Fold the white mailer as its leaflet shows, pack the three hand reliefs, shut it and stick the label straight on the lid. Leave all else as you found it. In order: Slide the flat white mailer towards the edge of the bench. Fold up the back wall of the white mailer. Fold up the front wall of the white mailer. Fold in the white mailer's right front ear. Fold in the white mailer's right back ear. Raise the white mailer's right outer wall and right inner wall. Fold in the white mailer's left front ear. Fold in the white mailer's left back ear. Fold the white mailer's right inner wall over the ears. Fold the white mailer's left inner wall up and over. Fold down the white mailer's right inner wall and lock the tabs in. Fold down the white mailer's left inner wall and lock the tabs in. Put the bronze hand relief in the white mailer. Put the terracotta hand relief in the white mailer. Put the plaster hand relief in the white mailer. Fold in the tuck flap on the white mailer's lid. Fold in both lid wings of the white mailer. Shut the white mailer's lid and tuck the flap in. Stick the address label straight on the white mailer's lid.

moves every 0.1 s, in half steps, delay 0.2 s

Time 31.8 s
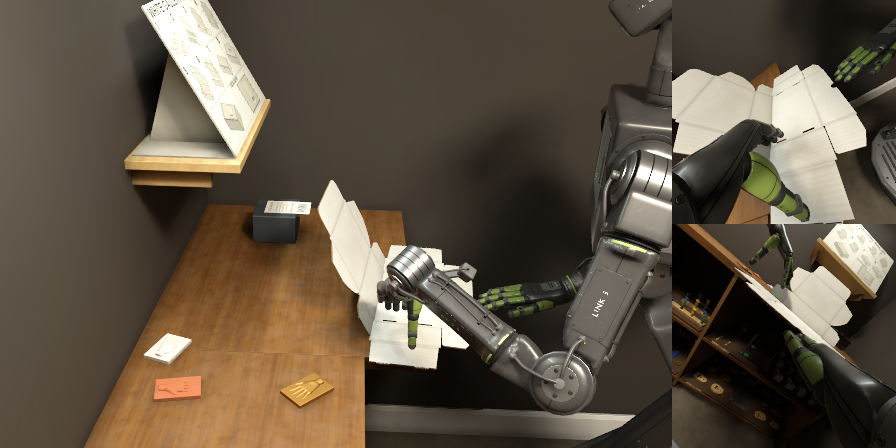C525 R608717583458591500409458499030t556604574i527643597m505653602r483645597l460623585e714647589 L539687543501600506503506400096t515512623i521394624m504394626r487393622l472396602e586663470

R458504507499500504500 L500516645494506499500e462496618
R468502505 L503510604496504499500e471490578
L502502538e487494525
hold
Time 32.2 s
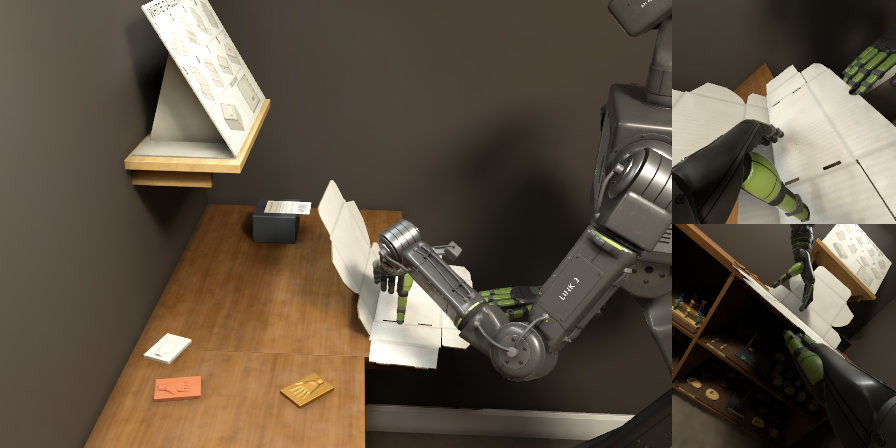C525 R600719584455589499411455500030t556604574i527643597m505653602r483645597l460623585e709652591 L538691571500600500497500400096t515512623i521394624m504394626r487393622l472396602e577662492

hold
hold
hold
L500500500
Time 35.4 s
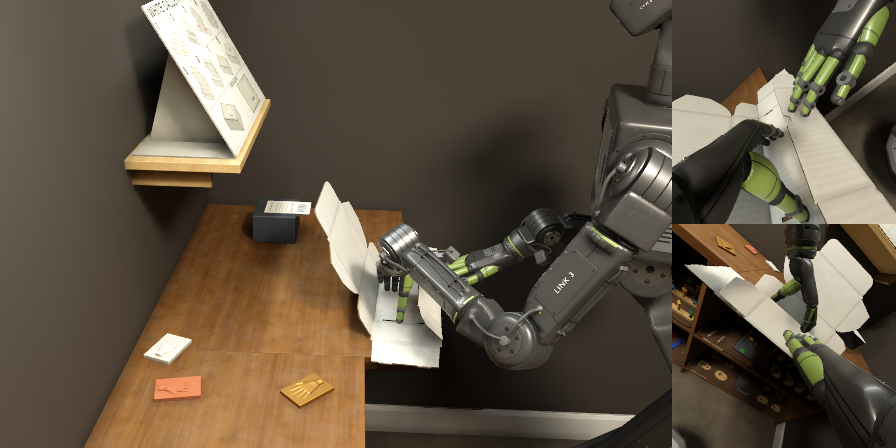C525 R582700585484599500401484505032t556604574i527643597m504658596r482645598l460623585e683668610 L540696575499600503492502400096t514513623i521394624m504389624r487393622l472396602e579663492

R502502500499500506500m501498503 Lm502512503
R508494500501500516500m501497503 Lm502513503
R504486501501502516500m501500498 Lm501514503
R495478507500504510500m500500499 Lt503492503
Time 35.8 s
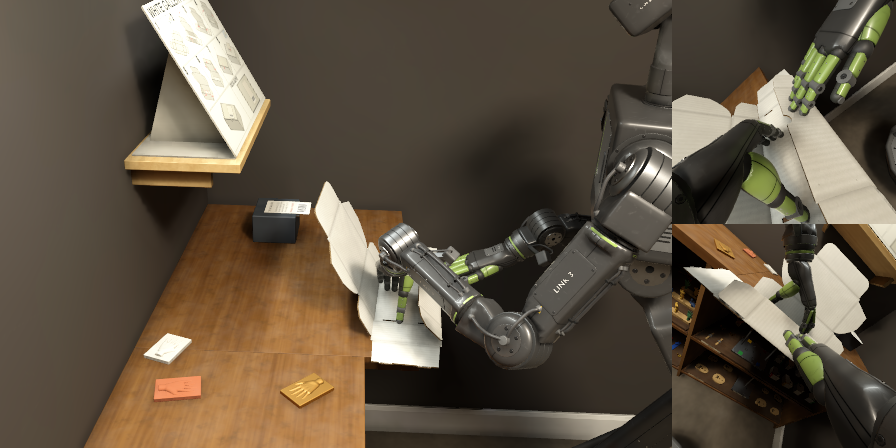C525 R582699585478598500402478505030t556604574i527643597m504655601r482645598l460623585e688666610 L540696575499600503492502400096t515514622i521394624m504390624r487393622l472396602e579663492

R478472521499512506500m499503495 Lt503491503m501515503
R461468537501516504500m499503496e468518494 Lm502516503
R451468557501512496500m499501499e438524527 Lt504490503m502516503
R442470576499506486500m500499503 Lm502517503
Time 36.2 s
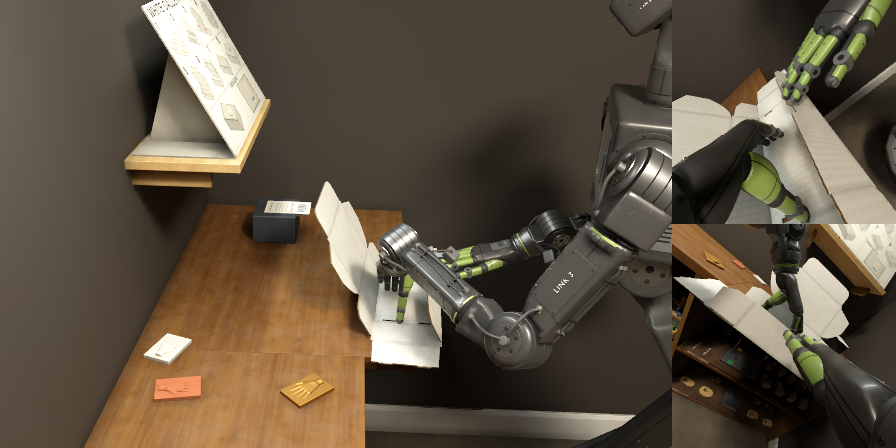C525 R579693588470595502405470511030t556604574i527643597m505654600r482645598l460623585e687667608 L540696575499600503492503400096t515514623i521394624m504390624r487393622l472396602e579663492

R433474600496502472500 Lm502517503
R431472619494500462500 Lt503490503
R449464617493498467500 Lm501516502
R472456602493492479500
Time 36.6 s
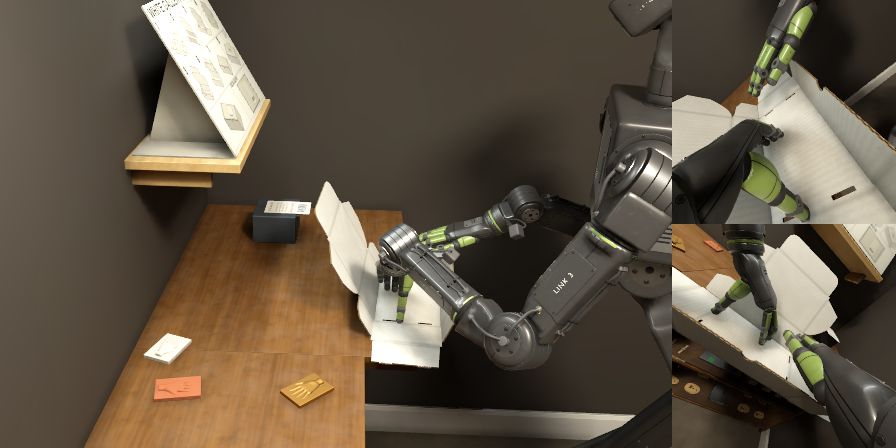C525 R566688607485599502402485515030t556604574i527643597m504654602r482645598l460623585e662670624 L540696575499600503492503400096t516513623i521394624m505393625r487393622l472396602e579664492

R502446577491472506500
R524436556486452530500e572460560 Lt502489503
R525450531488462529500e563474530 Lm500513502
R510478510495486515500e528490508 Lt501488503
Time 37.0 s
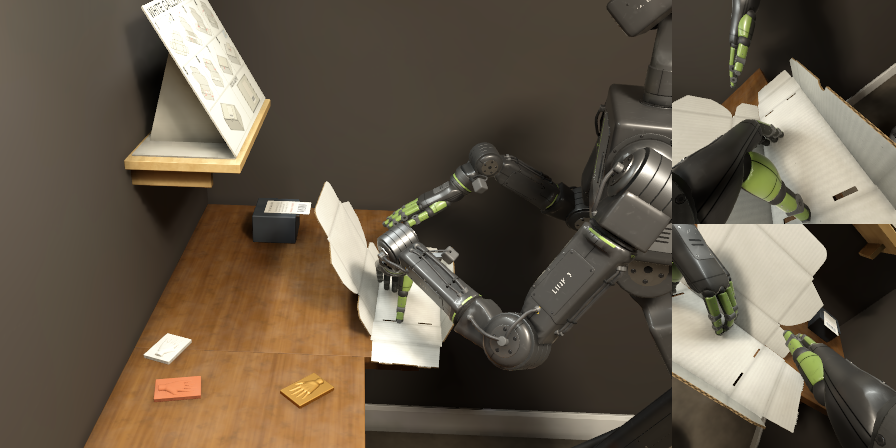C525 R563677628491599495400491500030t556604574i527643597m504654602r482645598l460623585e661662641 L540696575500600503491503400096t516514623i521394624m505395625r487393622l472396602e579663492

R500498498
Lm501512503
R497500497
hold
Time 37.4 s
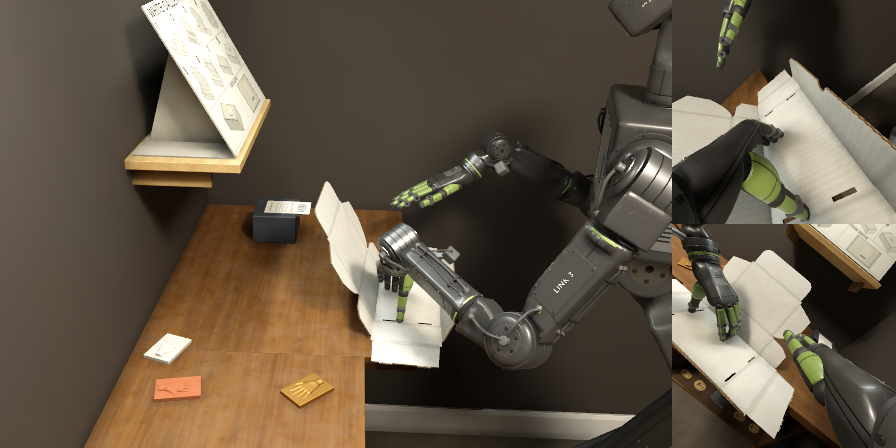C525 R565672630482598490403480489030t556604574i527643597m504654602r482645598l460623585e665661642 L540696575499600503492503400096t515512623i521394624m504395625r487393622l472396602e579664492

hold
Lm500512502
Rt512490506i498495506m500497503r500499501
Rt523465522i497485515m500487511r501494506l501498502
Rt512435540i495471523m500471519r503481516l504494507
